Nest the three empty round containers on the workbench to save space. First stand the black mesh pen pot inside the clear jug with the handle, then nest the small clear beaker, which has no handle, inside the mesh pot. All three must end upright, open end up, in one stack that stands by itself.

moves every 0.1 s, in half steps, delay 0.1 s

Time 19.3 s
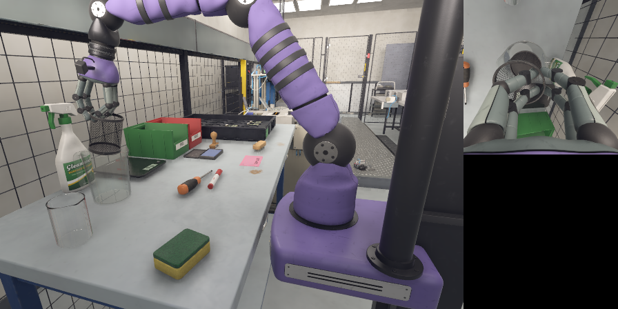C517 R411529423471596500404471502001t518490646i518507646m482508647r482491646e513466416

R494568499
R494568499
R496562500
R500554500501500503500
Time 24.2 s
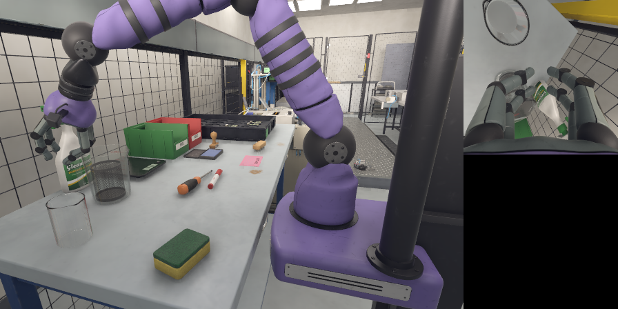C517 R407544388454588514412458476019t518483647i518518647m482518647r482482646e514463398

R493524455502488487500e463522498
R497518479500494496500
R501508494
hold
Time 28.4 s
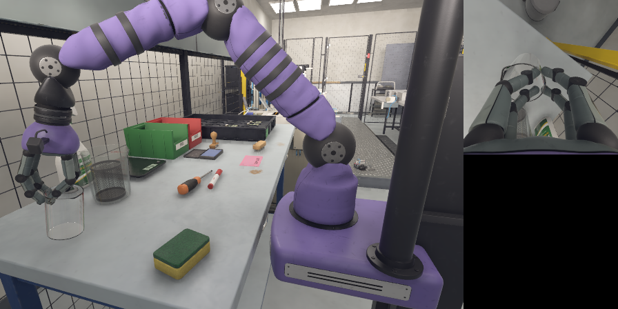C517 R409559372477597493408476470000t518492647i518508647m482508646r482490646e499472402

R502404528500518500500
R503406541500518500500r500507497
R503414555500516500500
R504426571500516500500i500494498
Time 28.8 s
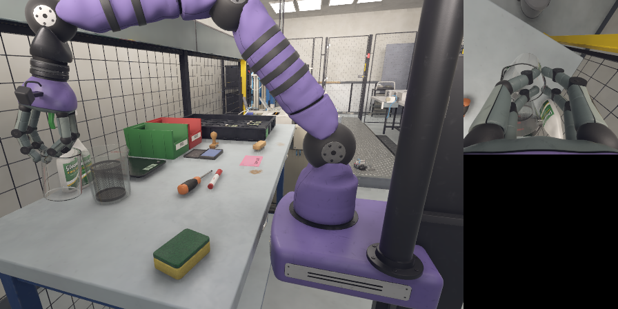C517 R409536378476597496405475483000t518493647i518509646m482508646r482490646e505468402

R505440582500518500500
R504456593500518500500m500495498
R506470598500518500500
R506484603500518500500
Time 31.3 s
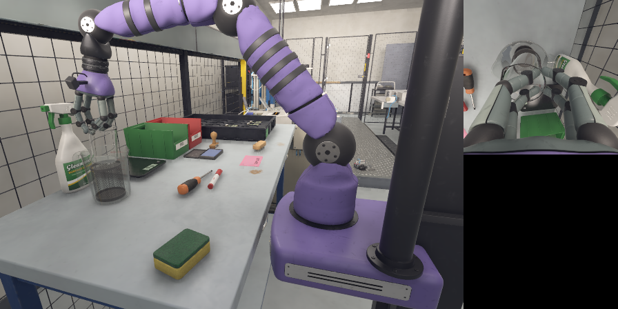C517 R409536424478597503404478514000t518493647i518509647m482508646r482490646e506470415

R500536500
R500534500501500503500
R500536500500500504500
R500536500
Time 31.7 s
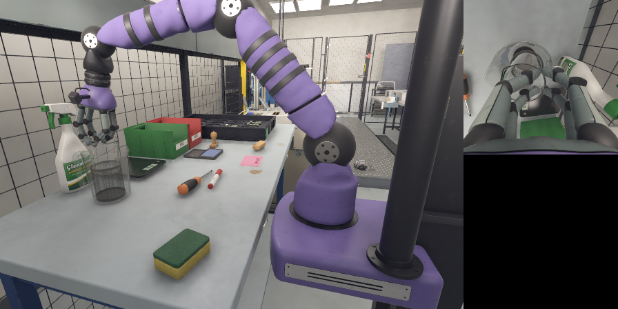C517 R409545424477597503404477514000t518493647i518509647m482508646r482490646e505470416

R500534500501500503500
R501532498500500504500
R503526499499500506500
R502522501501500507500
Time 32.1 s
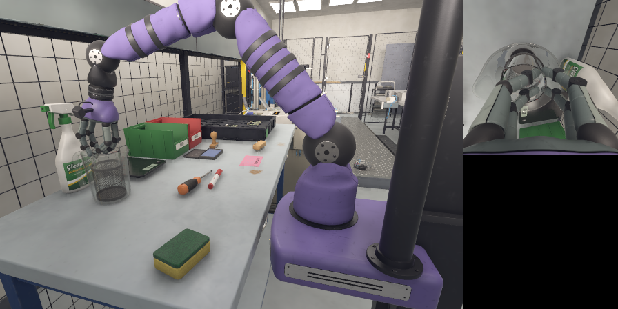C517 R408552424474597503404474514000t518493647i518509647m482509646r482490646e505471417

R502516501503500508500
R502512501501500507500t501504498m500496498
R502508501500500504500i500494498m500496499r500505498
R500506500501500503500
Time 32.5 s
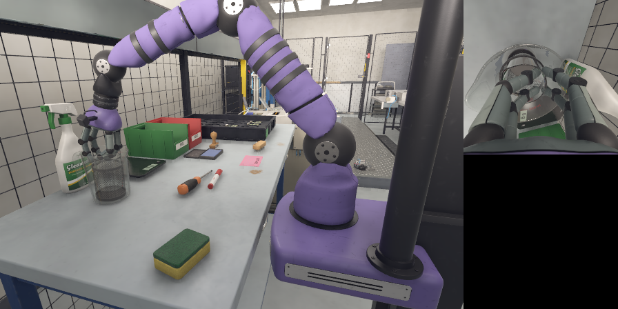C517 R409556424469595504406469513000t518493647i518509647m482509647r482490646e507470417

Rt501504499
hold
hold
Rt500502499i500497499m500498499r500502499
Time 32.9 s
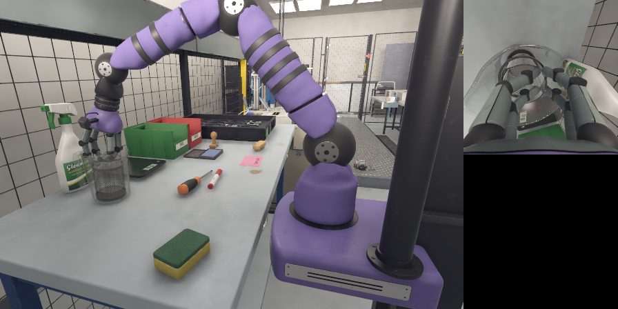C517 R409557424468595505406468513001t518493647i518510647m482509647r482490646e507469416

Rt500500499i500499500m500499500r500501500
Rt500499500i500501500m500501500r500499500
Rt500498500i500502500m500502500r500498500
Rt500498500i500503500m500503500r500498500
Rt500497500i500503500m500504500r500497500
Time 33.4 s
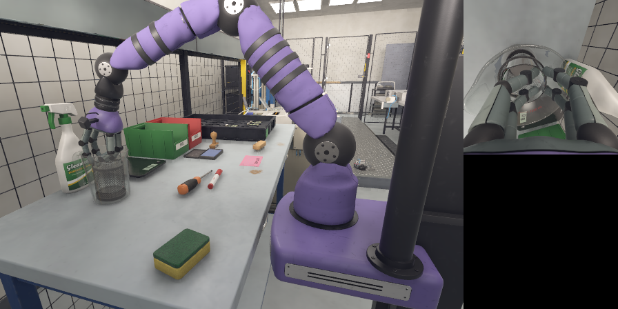C517 R409557424468595505406468513004t518491647i518511648m482510647r482488646e507469416

Rt500497500i500503500m500505500r500496500
Rm500505500r500497500
Rr500500499
Rm500504501r500503500
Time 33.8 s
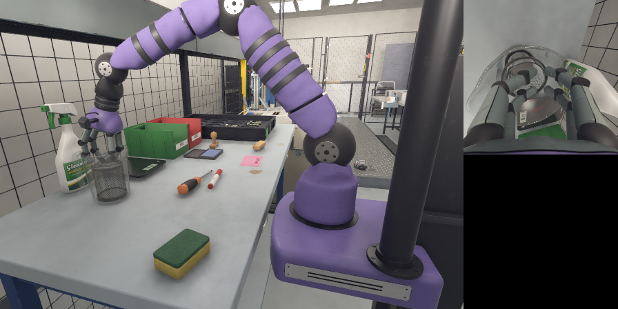C517 R409557424468595505406468513010t518487647i518514647m482513647r482485647e507469416

R502498501
R502494501m500503500r500502500
R503482499m500502500
R505468498
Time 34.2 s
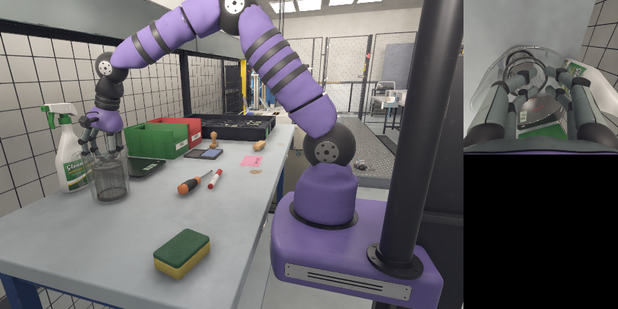C517 R409556424468595505406468513011t518487647i518514647m482516647r482487646e507469416

R511448496500500504500t500495499i500505499m500504500r500495500
R520424496501500512500t501489499i500510499m500508499r500489500
R534414494504502520500t501484500i500514500m500513500r500484501
R553416490506502529500t500487500i500513500m500511500r500486500
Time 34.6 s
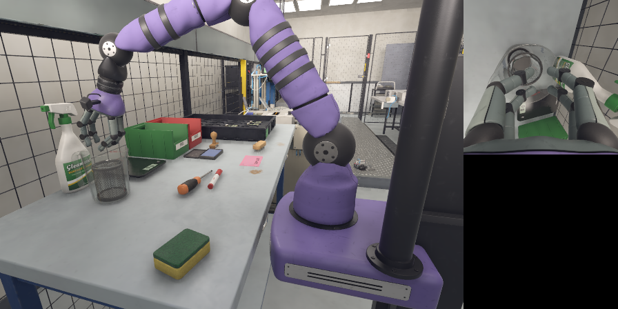C517 R412543424462592506409462513024t518480646i518520647m482521646r482481646e514465415

R571426485506500534500i500508500r500491500
R586438483507500537500t500497500
R587452484506500534500
R584464482505500531500m500501500
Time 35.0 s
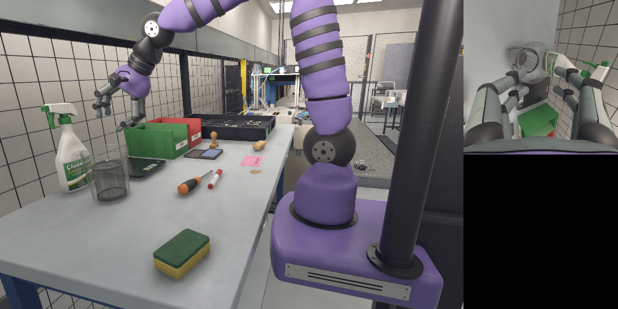C517 R428528421439579510422438511044t518470646i518530647m482530647r482470646e540453404

R568476488506500525500
R545486493504500515500
R524492496501500507500
hold
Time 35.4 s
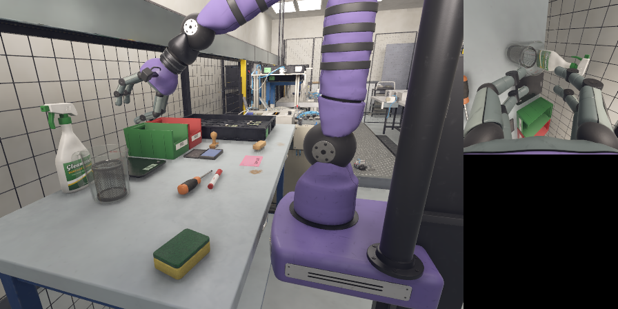C517 R440522418427567513433426509045t519470647i518530647m482530647r482470646e561451392

hold
R499500502
hold
hold
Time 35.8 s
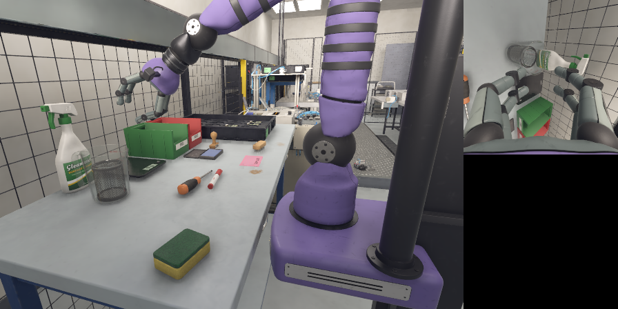C517 R441522418427567513433426509045t519470647i518530647m482530647r482470646e562451392

hold
hold
hold
hold
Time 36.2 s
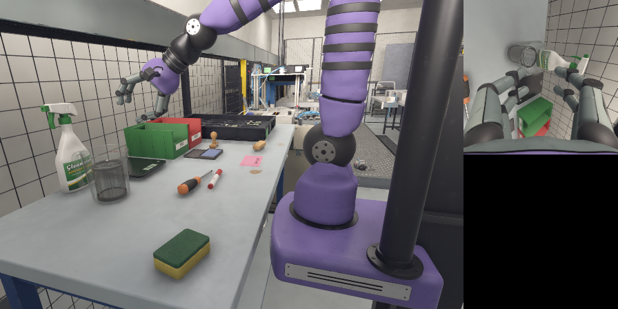C517 R441522418427567513433426509045t519470647i518530647m482530647r482470646e562451392

hold
hold
hold
hold
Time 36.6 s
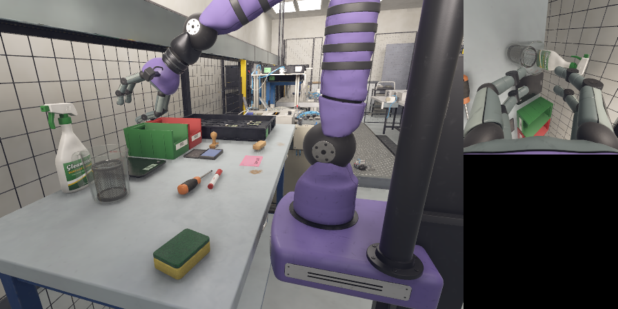C517 R441522418427567513433426509045t519470647i518530647m482530647r482470646e562451392

done
